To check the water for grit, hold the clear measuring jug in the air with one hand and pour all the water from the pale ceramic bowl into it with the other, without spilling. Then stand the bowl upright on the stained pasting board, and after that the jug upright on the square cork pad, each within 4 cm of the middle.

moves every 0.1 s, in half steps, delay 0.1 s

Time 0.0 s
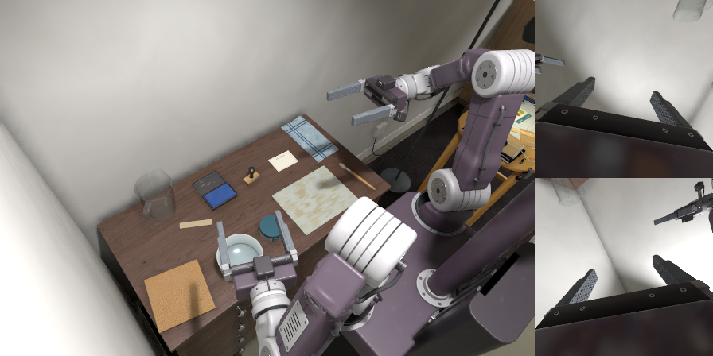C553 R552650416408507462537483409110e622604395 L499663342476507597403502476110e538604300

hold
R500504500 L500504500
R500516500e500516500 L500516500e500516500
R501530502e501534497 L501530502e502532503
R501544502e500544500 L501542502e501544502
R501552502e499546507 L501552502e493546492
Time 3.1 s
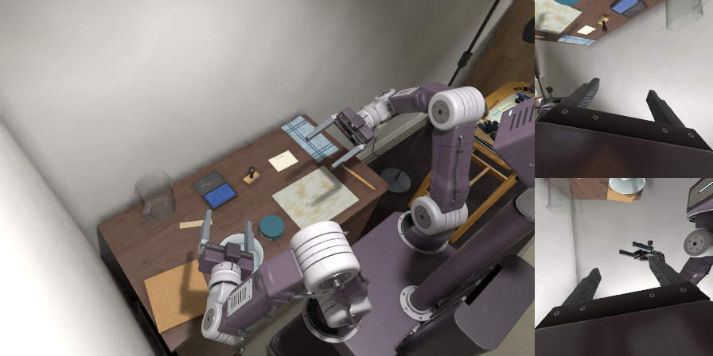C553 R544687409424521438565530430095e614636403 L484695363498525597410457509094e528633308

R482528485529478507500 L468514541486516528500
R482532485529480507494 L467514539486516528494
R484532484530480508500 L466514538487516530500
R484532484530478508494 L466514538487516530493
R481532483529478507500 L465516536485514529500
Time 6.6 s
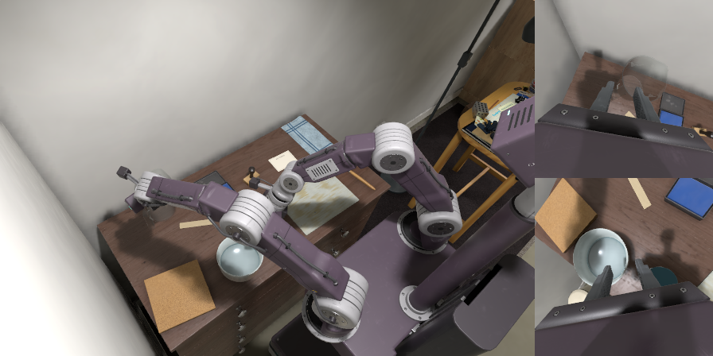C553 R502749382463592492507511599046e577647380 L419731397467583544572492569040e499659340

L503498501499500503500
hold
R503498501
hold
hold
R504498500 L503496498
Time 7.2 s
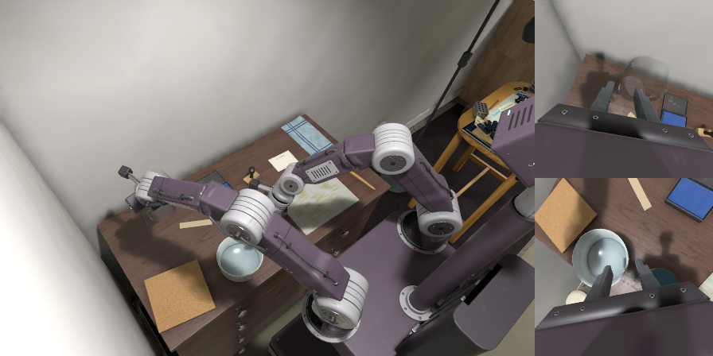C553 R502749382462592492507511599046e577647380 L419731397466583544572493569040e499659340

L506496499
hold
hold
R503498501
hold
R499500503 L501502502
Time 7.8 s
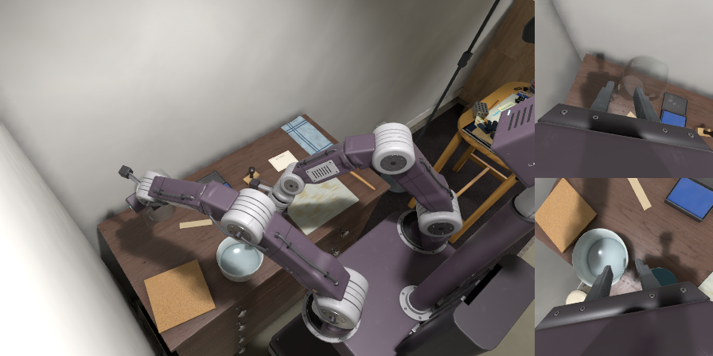C553 R502749382462592492507511599046e578647380 L420731397466583544572493569040e499658340

R494504506 L495508507501500502500
R486512508501502502500 L488518516504500502500
R479524507 L482528524506500506500
R475534505 L476536527507500508500
R480538502 L475538528506500506500
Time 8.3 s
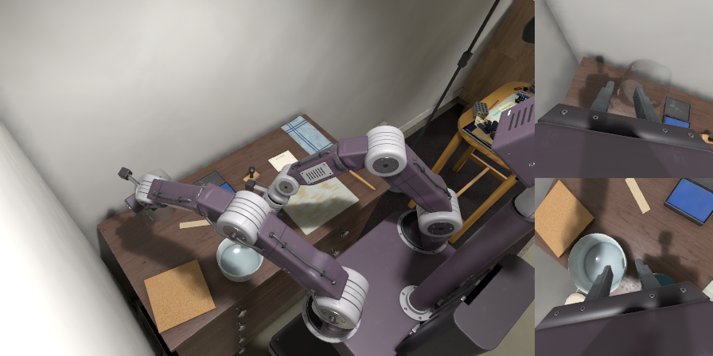C553 R497754384462592493507510599046e573652381 L415737402463580547572493569040e496665343

R485538497 L479536528505500504500
R486538496 L483534526
R487534498 L484530521502498503500
R490532499 L488528519
R492524498 L490522515
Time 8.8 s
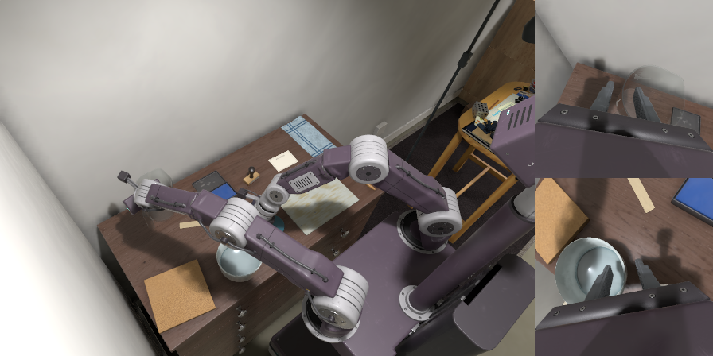C553 R493764383462592493507510599046e567659381 L410747408461579548572493569040e492678347

R495516498 L494514510
R497508499 L498506505
R502502499
hold
hold
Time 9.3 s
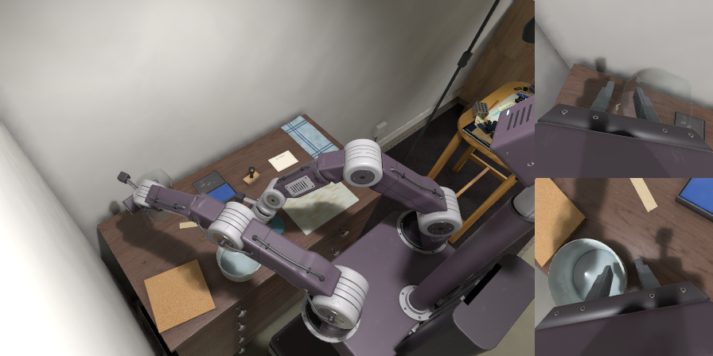C553 R492767383462592493507510599046e565662381 L409749410461578548572493569040e491682348

R502498499500502500492 L502496499500500500492
hold
R503498501500500500500
R503498501500500500492
L506498499500500500492
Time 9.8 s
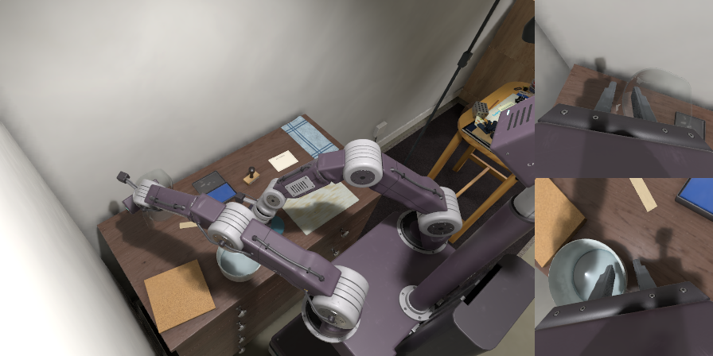C553 R491767383462592493508510599030e565662381 L408749409461579548572493569032e491683348

R503498498500500500492
L504498500500500500492
R503498501501500502492
L502498499500500500493
R503498501500500500494
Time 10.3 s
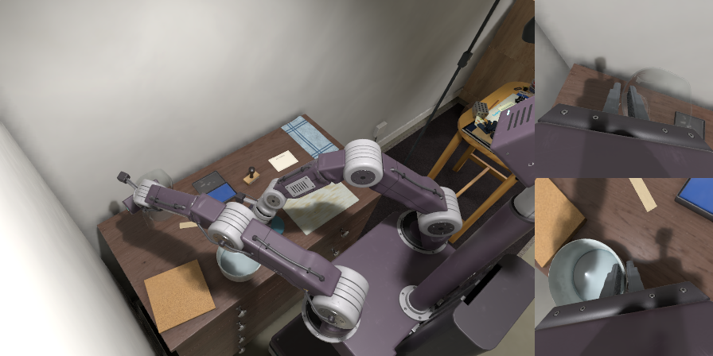C553 R491767383461592494508510599014e565662381 L408749410461579548572493569011e491683348

L503496498501500502496
R502498499500500500497
L504498500500500500500
hold
hold
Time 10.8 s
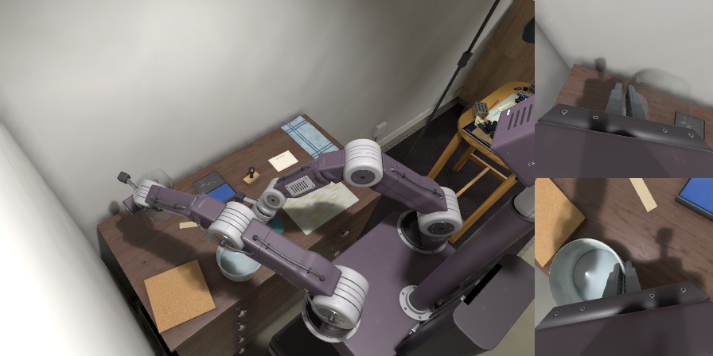C553 R491767383462592493508511599008e565662381 L409749410461579548572493569011e491682348

hold
R503492501
R503484501
R503468501
R503452501 L504496500
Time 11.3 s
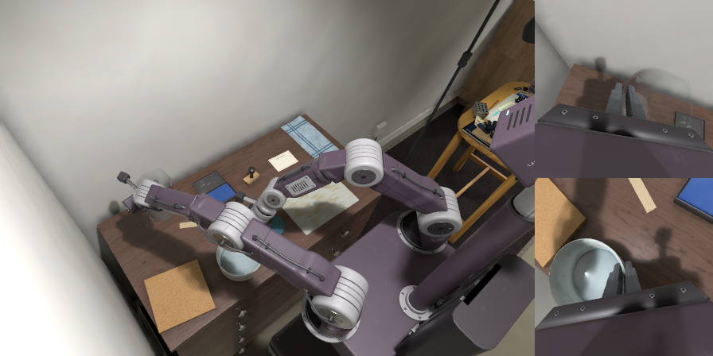C553 R491764383462592494508510599008e566660381 L408749409461579548572493569011e491682348

R504434502498502501500 L504490500
R503422505498504501500 L504482500
R502410508498504501500 L508468498503504501500
R501402513498506501500 L514460497503506501500
R500398521501508502500 L528452493502510499500
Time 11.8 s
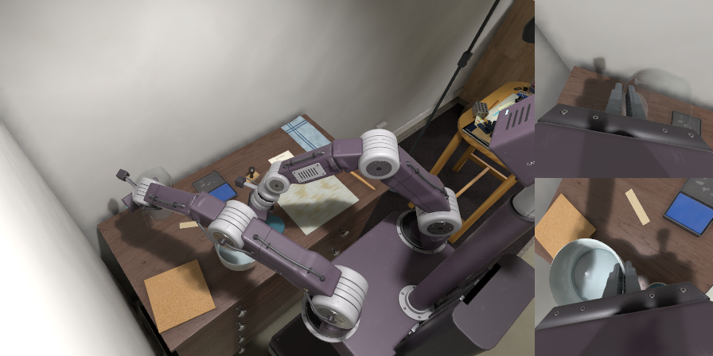C553 R491744385462592495511509599008e574651381 L409744409462578550573493567011e492678347

R500400525501508502500 L541448491504512500500
R498400533504506502500 L555446487509514500500
R495402540507506505500 L566450483509516500500
R493406548510508506500 L578460479510516501500
R490412556511508507500 L587470476512516500500
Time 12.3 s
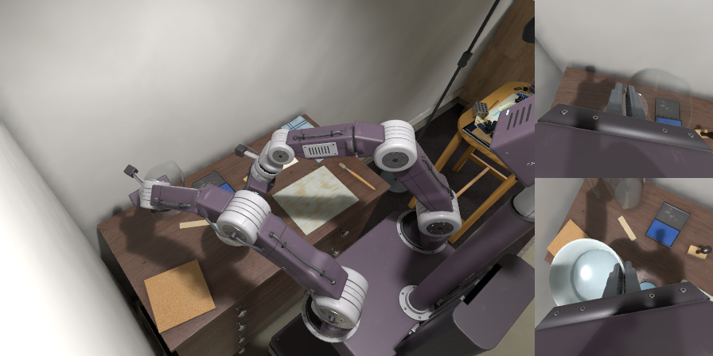C553 R490719395460592504517503599008e580645381 L424732406468574559581490557010e500658340

R488416564514506508500 L594478472512514500500
R488422569516504507500 L595482469512512500500
R488434569514504508500 L597486468509510500500
R488444564511504507500 L597488468506510499500
R489454554508504507500 L597490468504508500500
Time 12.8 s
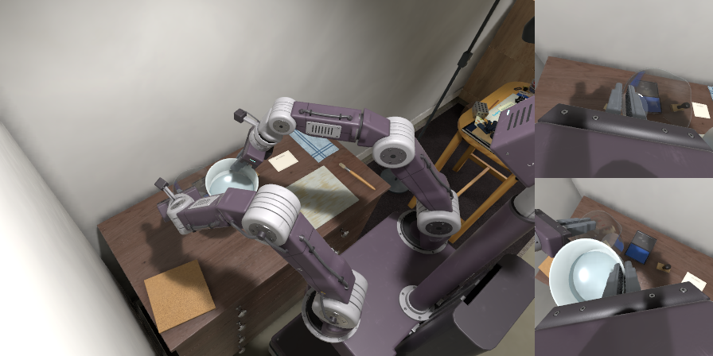C553 R486700413455588518521491597008e578647385 L448728398473567569587486548010e513642332

R492466543506502506500 L594492467504506500500
R497476531505502504500 L588492469504506500500
R500482521 L578492472504504500500
R500490509 L566494479503504498500
L553496484502504499500
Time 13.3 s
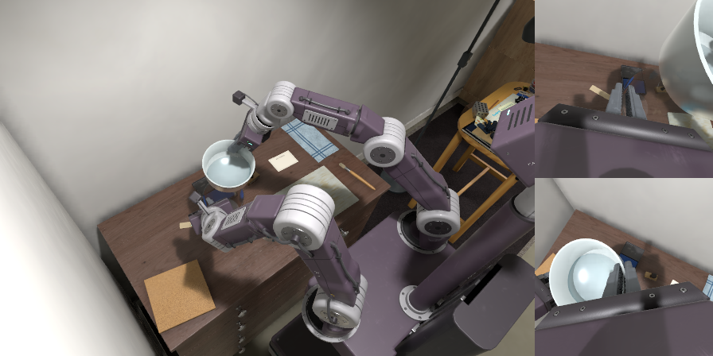C553 R484695421454586522522487597008e576650388 L469726391475564572588485544010e525634326

L539498487
L526496492
L514496497
R503494498497500502500 L508498498502500499500
L504498500
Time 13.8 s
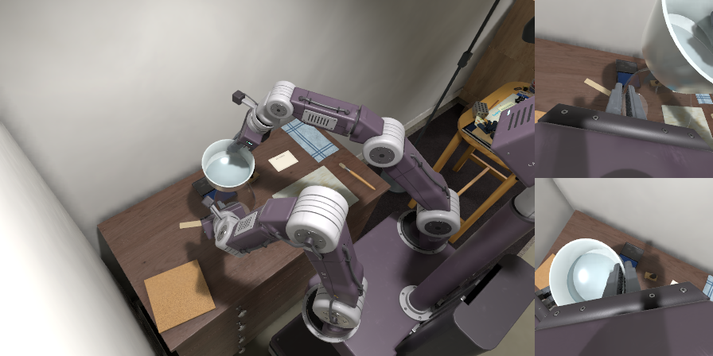C553 R484695421454586522523488597008e576650388 L474726389476564573589485543010e529633325

hold
R506496499
hold
R506494499501500502500
R503490498505500504500
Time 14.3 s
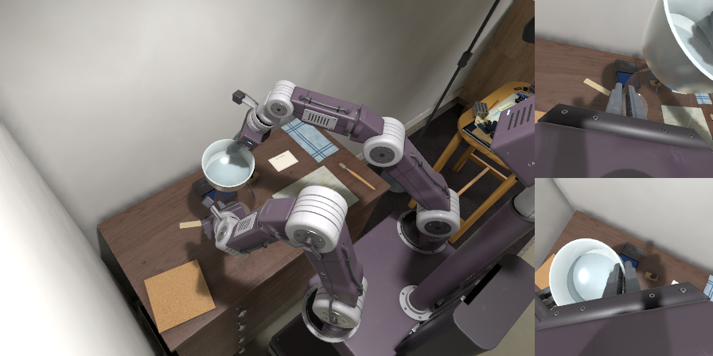C553 R484695421454586522523487597008e576650388 L474726389476564573589485543010e529633325

R502486496508500507500
R505484497515500506500
R507482496520500507500
R507478496524500510500
R508478493524500510500
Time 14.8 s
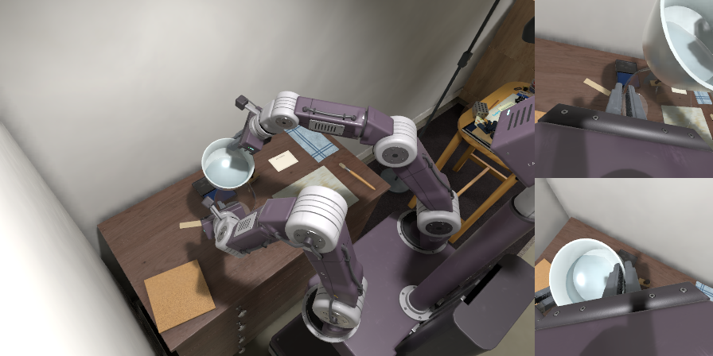C553 R484692421449578536524472593008e582644383 L474726389476564573589485543010e529633325

R508480491522498511500
R507484489519498510500
R509486488518500508500
R508486486517500506500
R510486485517498506500
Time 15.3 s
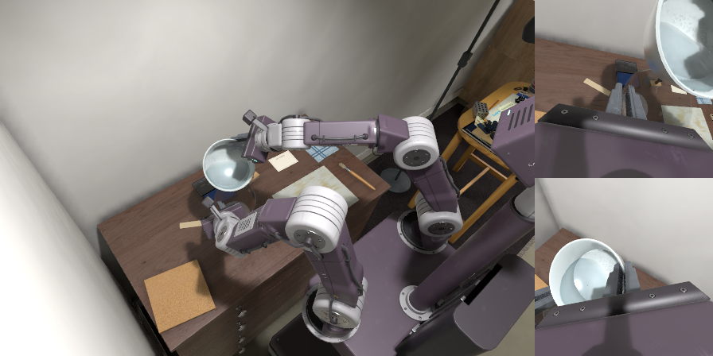C553 R485689418443564551527456585008e587639377 L474726389476564573589485543010e528633325

R510486485517498506500
R511488482517500506500
R509490483516500507500
R509488483517500509500
R510488485518500508500
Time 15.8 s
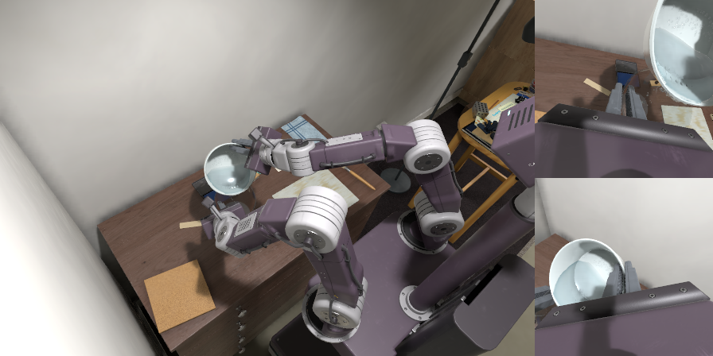C553 R487686415439550561530443576008e590637373 L474726389476564573589485543010e528633325

R509488483517500506500
R510488485517500506500
R509488483518498508500
R509488483518498508500
R511488482518500508500
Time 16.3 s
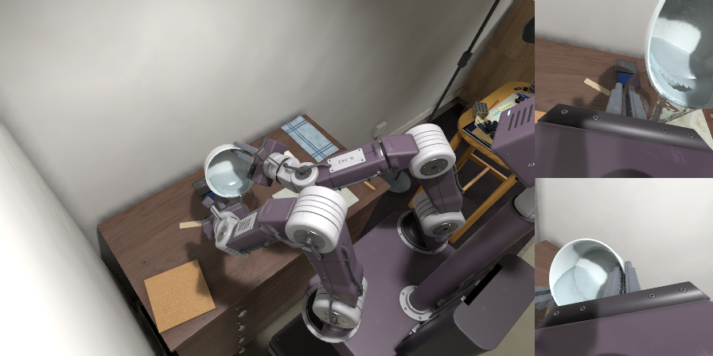C553 R488684411436534569534432565008e591637370 L474726389476564573589485543010e528633325

R511490482518500508500
R510490481517500506500
R510492481519500505500
R510492481520500507500
R510492481518500508500
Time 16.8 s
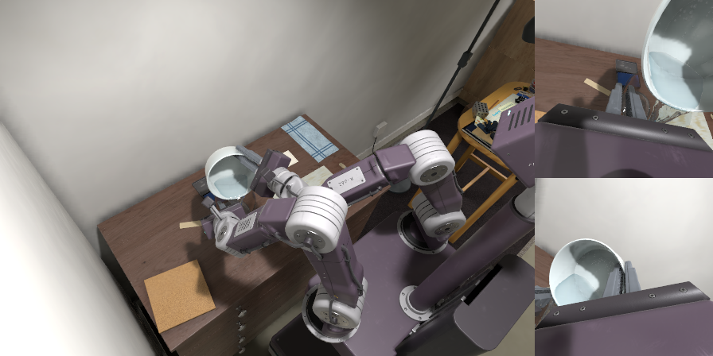C553 R490682406434517574539424552008e588639366 L474726389476564573589485543010e528633325

R510492481518500508500
R511492482521500509500
R509494483521500509500
R508492486521500509500
R509492488523500508500
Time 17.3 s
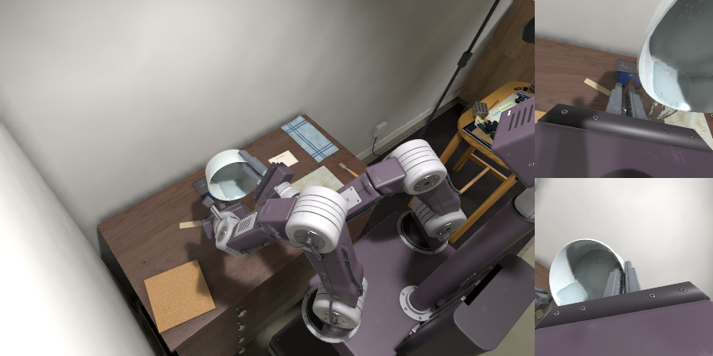C553 R491681401434498575545418537008e584642363 L474726389475564573589485543011e529633325

R508490486523500508500
R508490486524500510500
R506492487524500510500
R507492489521500509500
R507492492516500507500
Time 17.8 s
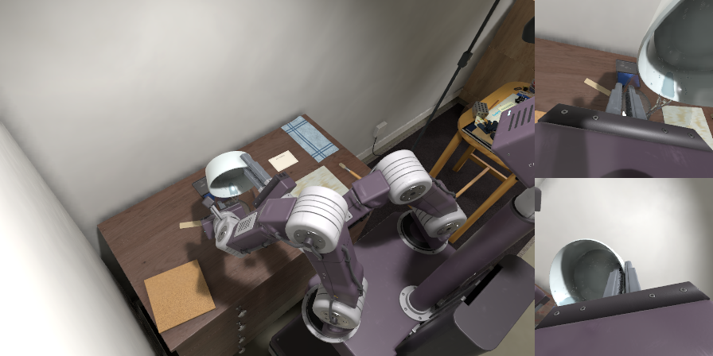C553 R492680398435477572551416519008e578648360 L474726389475564573589485543011e529633325

R506494494511500503500
R505496497506500503500
R506496499
hold
hold
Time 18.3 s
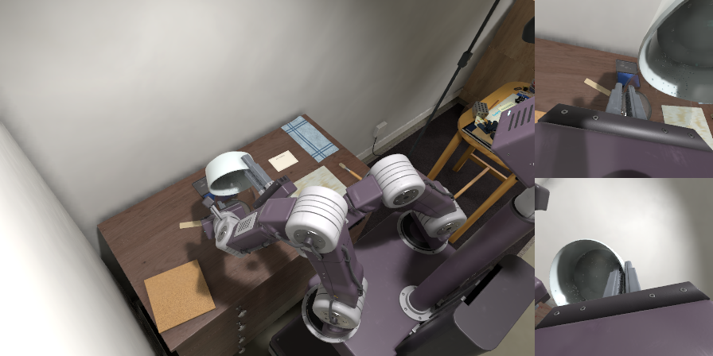C553 R493679397435472571553416515008e576649360 L474726389475564573589485543011e529633325

hold
hold
hold
hold
hold
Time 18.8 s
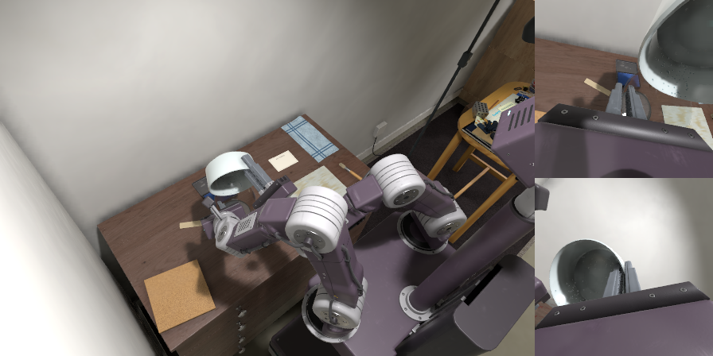C553 R493679397435472571552416515008e576649360 L474726389475564573589485543011e529633325

hold
hold
hold
hold
R503498501497500499500
